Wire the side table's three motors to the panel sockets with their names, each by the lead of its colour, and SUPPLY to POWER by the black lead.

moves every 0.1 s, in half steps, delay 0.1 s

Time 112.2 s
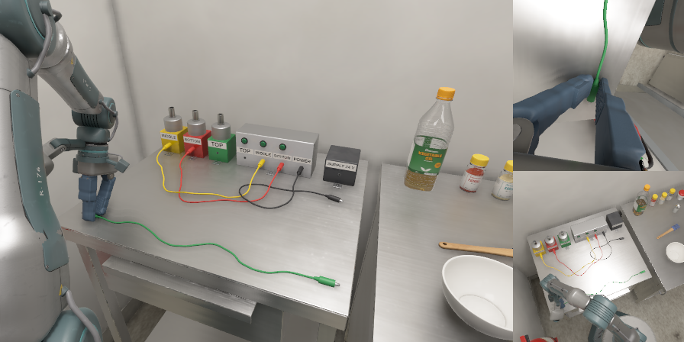C530 R400620397487592463469461413011e426505346

hold
R511482507
R522462517500504500500
R538442531502516498500
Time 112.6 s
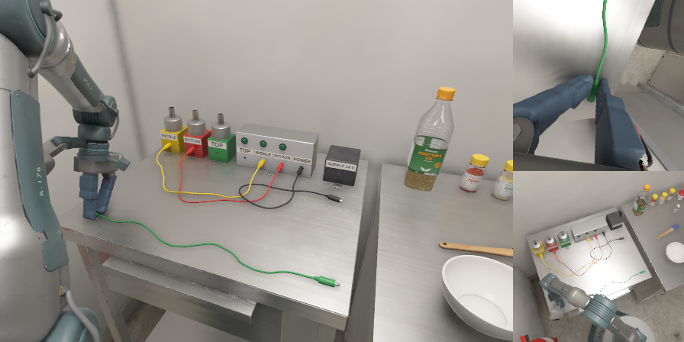C530 R401618398487592463468461414010e427505346

R550436542501530496500
R559452553503544494500
R566476562505554493500
R569494564505558493500
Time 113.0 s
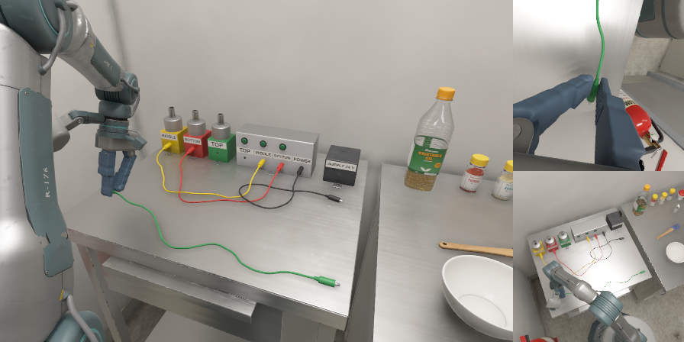C530 R412608408481593468447463424010e432504344

R571500565505558493500
R571502563507556493500
R571500565507556493500
R569498566507558491500
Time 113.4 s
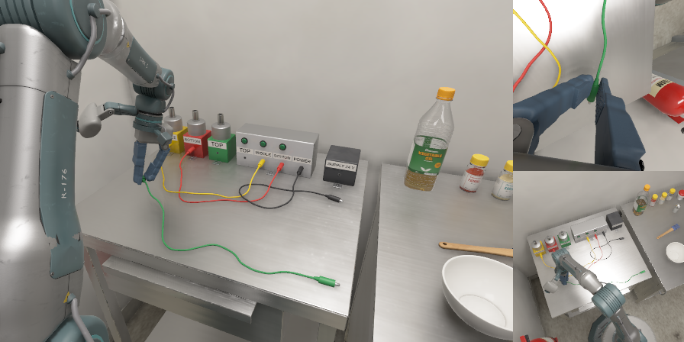C530 R427608421474595480419468452010e440506348

R569500566507558491500
R571500563507558491500
R573500565507558493500
R571500565507556493500
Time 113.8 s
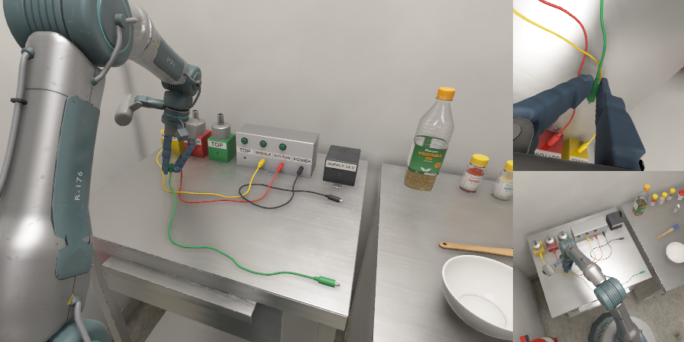C530 R442608435475597494404474489010e446508352

R569502566507556493500
R567508566505552491500
R563516567505544493500
R546524557503526496500
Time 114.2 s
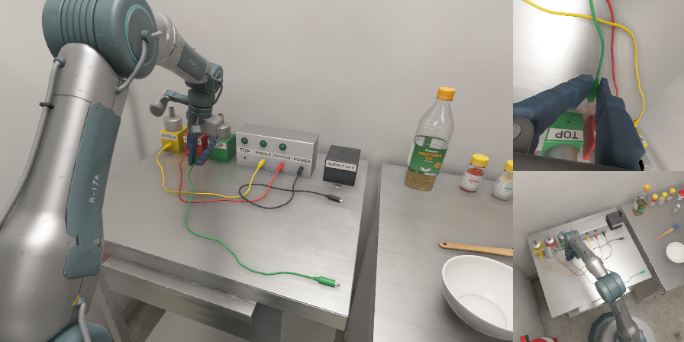C530 R457609449479598506406478527010e452513357

R528526543504512498500
R514516530
R509504525
R505498522
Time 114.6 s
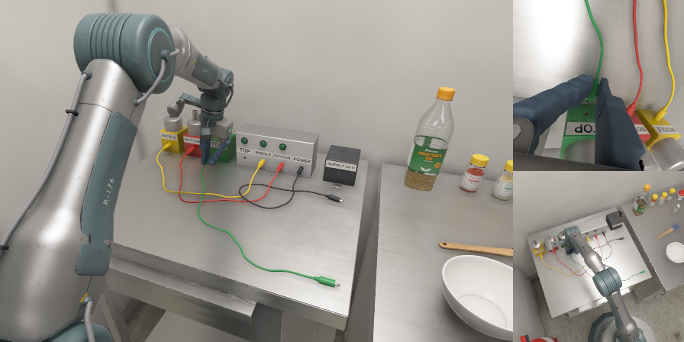C530 R463614458481598509409479534010e455520364

R502498516
R501498508
R500498502
R500498500
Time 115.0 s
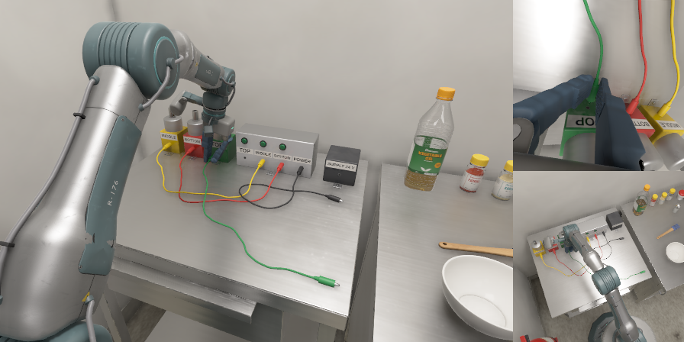C530 R464614461481598509408479534010e456523366

hold
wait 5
R496496497
hold
hold
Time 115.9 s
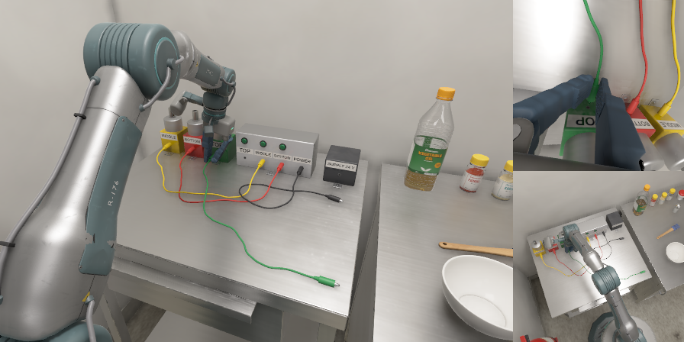C530 R464614462481598509408479534010e456523367

hold
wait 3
R502498504
R505500511
R506500513
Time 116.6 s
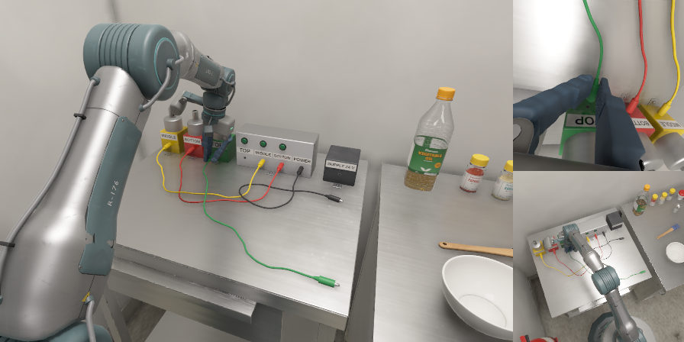C530 R465614462481598509408479534010e456524367

R506498513
R504496512
R504496512
R504496514
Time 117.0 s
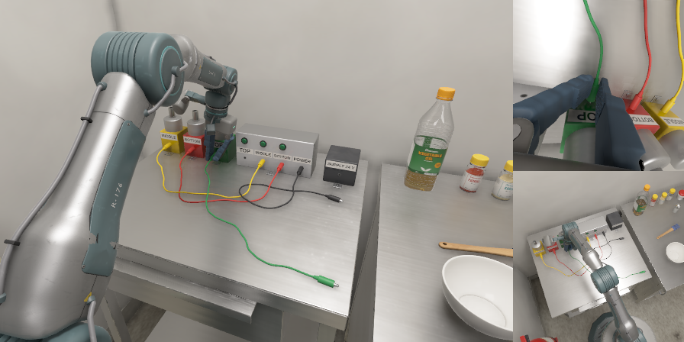C530 R465614464481598509408479534010e457527369

R504496514
R504496514
R504498516
R504498514
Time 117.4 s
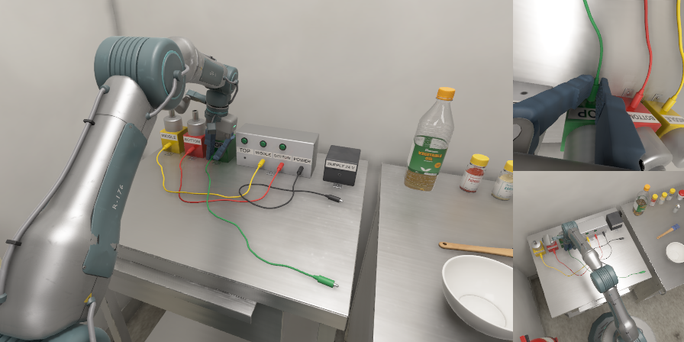C530 R466614465481598508409479535009e457528371

hold
hold
R500498502
R498498500
R498498498
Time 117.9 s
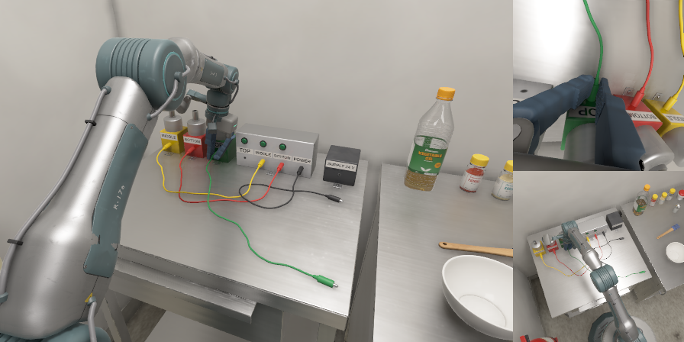C530 R466614466481598508409479535009e457529371

R498498496
hold
hold
hold
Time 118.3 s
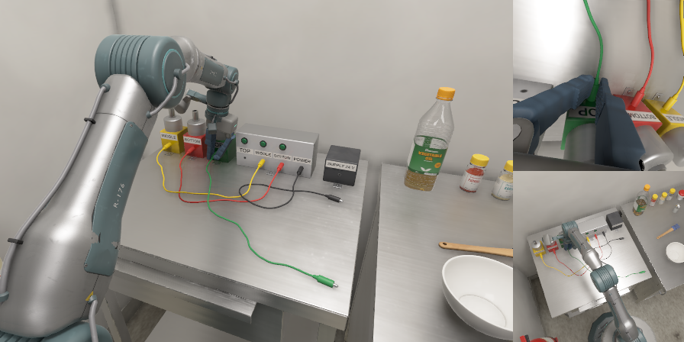C530 R466614466481598509408479534009e457528370

R498498496
R497498494
hold
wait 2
R496498497500500500510
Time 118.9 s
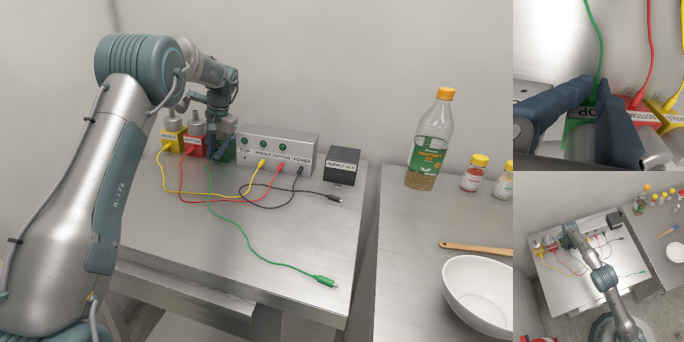C530 R466614466481598510408479534009e457527370

R496498497500500500507
hold
hold
hold
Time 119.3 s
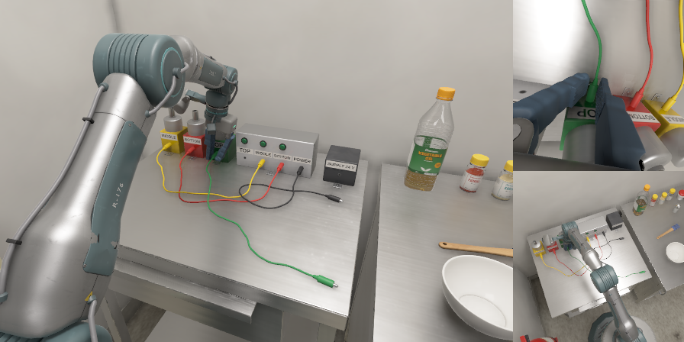C530 R466614466481598509408479534016e457527370

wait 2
R501474490
R505452475500502500500
R519442445500508500500
R536452417502516500500
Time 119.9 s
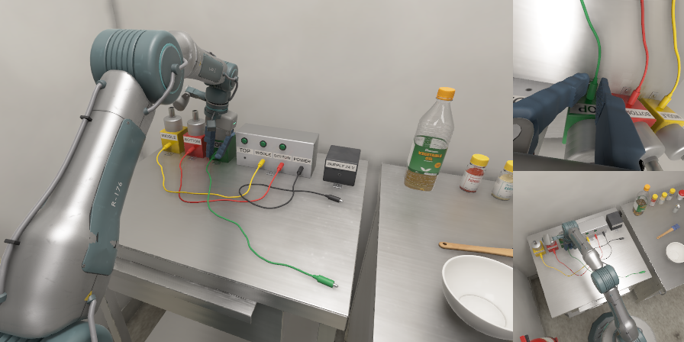C530 R466610464481598510409479535016e457524367

R553468398504532501500
R562486387504546503500
R566498385504552503500
R566500385506554501500
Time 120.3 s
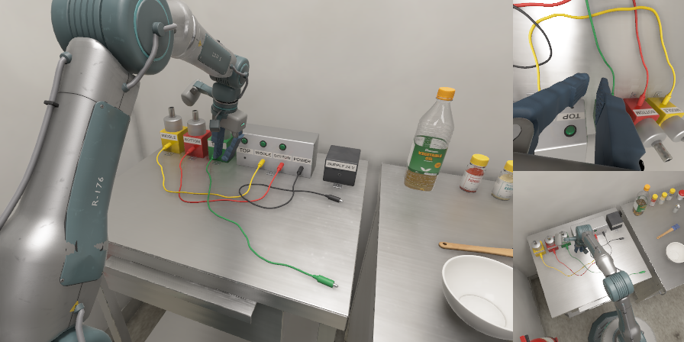C530 R476603444482597516418477553016e458509349

R564498387506556501500
R564496385504556501500
R566498385504556503500
R566498385504556501500
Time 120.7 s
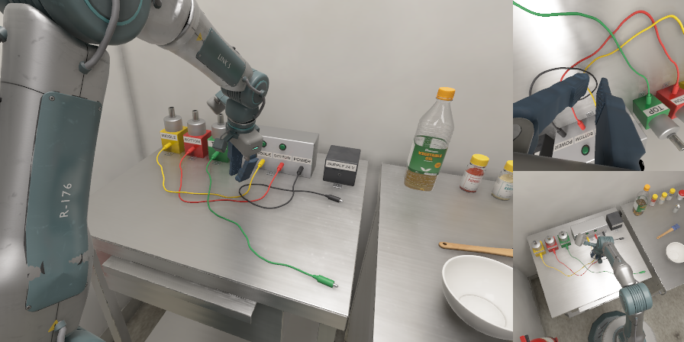C530 R490604421489596527446472579016e458498329

R566498385506556501500
R566498387506556501500
R568498384504558501500
R568498384504558501500
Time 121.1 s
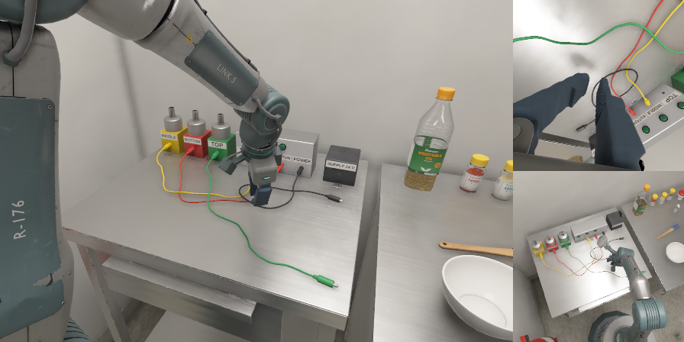C530 R503604396499594534483466592016e455492312

R568498384504556501500
R568498384504556501500
R570498384502554502500
R566502387502548502500
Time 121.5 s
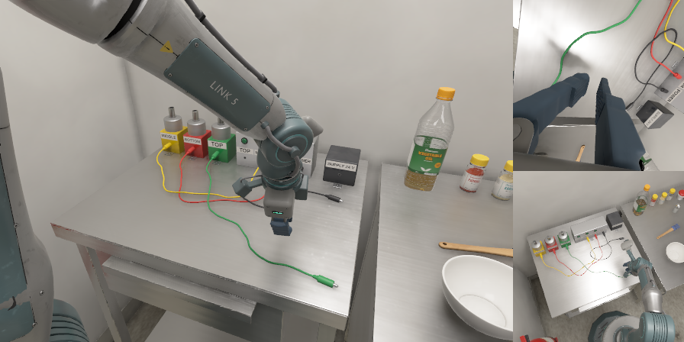C530 R518604372511592536522462590016e450490300

R560520404502534500500
R549538427500520500500
R531546462498510500500
R515542488
